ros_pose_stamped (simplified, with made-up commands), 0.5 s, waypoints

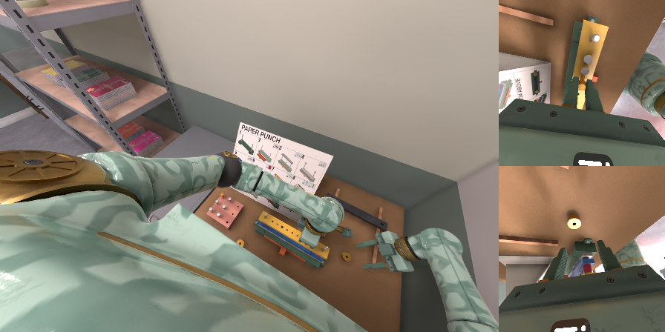R 399 -251 111, -25 43 -87, -87 -50 0, 55. L 332 -40 159, 1 -1 -100, -100 -1 -1, 14. Base. Camera 77 40 788, 53 33 -78, 53 -85 0
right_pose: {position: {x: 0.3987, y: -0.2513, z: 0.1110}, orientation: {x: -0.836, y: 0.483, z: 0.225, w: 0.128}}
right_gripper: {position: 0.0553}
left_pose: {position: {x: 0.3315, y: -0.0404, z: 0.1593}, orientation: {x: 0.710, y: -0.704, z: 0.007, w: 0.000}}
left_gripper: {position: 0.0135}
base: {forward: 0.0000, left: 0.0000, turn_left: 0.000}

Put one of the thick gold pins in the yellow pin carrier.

right_pose: {position: {x: 0.3986, y: -0.2512, z: 0.1111}, orientation: {x: -0.836, y: 0.483, z: 0.225, w: 0.128}}
left_pose: {position: {x: 0.3313, y: -0.0410, z: 0.1363}, orientation: {x: 0.710, y: -0.704, z: 0.009, w: 0.000}}
left_gripper: {position: 0.0080}
